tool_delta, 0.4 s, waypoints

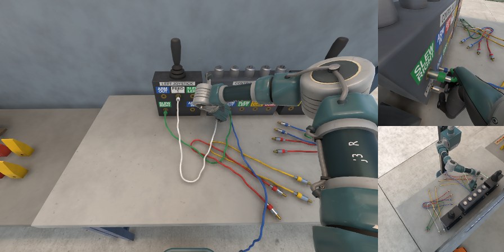R 127 484 532, -15 86 49, 98 17 -1, 1, tips 12 35 106, 18 59 110, 6 44 64, -10 41 57, -22 41 52. Base. Head 0 47. Camera 522, 0 73 68, 100 0 0

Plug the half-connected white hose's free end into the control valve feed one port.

R508494503501501499499t508523485i506475481m500501499r499500499l500500499 B500500500
